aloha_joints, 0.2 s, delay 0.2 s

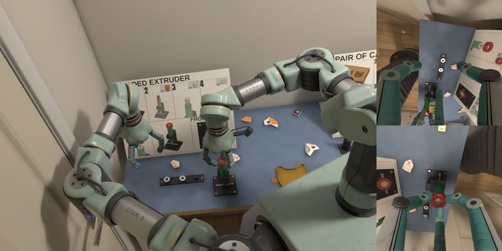R joints 87 8 -98 91 -124 97 102, 474 39 158, 1 1 -100, -67 74 0, 26, tips 0 -24 146, 16 13 144, -15 10 146. L joints 85 34 -83 75 -132 113 18, 595 244 209, 0 -1 -100, 97 25 0, 79, tips 0 48 147, 41 -24 147, -41 -24 147. Torso joints 459. Base. Camera -168 318 1079, 66 -20 -73, -43 -89 -14
[1.478, 0.601, -1.448, 1.318, -2.312, 1.971, 0.312, 0.56, 0.000, 0.048, 0.147, 0.041, -0.024, 0.147, -0.041, -0.024, 0.147, 1.511, 0.137, -1.707, 1.587, -2.161, 1.700, 1.774, 0.18, 0.000, -0.024, 0.146, 0.016, 0.013, 0.144, -0.015, 0.010, 0.146, 0.459, 0.000, 0.000, 0.000]

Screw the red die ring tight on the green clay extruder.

[1.480, 0.603, -1.448, 1.328, -2.314, 1.974, 0.318, 0.56, 0.000, 0.048, 0.147, 0.041, -0.024, 0.147, -0.041, -0.024, 0.147, 1.422, 0.152, -1.577, 1.592, -2.322, 1.882, 2.667, 0.07, 0.000, 0.001, 0.132, -0.005, -0.008, 0.127, 0.014, -0.009, 0.123, 0.459, 0.000, 0.000, 0.000]
